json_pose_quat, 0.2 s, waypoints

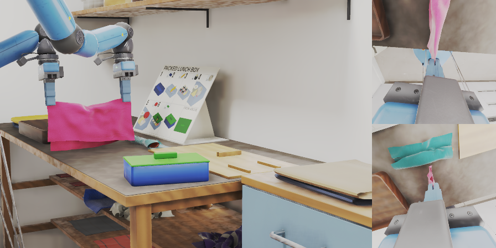R 549 55 164, -2 -12 -99, -14 -98 12, 2. L 294 93 164, -2 -13 -99, -14 -98 13, 2. Base. Camera -421 -1776 344, 55 83 -13, 83 -55 -1
{"right": {"position": [0.549, 0.055, 0.164], "rotation": [0.062, 0.995, -0.072, -0.004], "gripper": 0.002}, "left": {"position": [0.294, 0.093, 0.164], "rotation": [0.065, 0.995, -0.072, -0.006], "gripper": 0.002}, "base": [0.000, 0.000, 0.000]}

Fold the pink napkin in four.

{"right": {"position": [0.546, 0.030, 0.165], "rotation": [0.085, 0.993, -0.085, -0.008], "gripper": 0.000}, "left": {"position": [0.291, 0.073, 0.165], "rotation": [0.088, 0.992, -0.085, -0.010], "gripper": 0.000}}
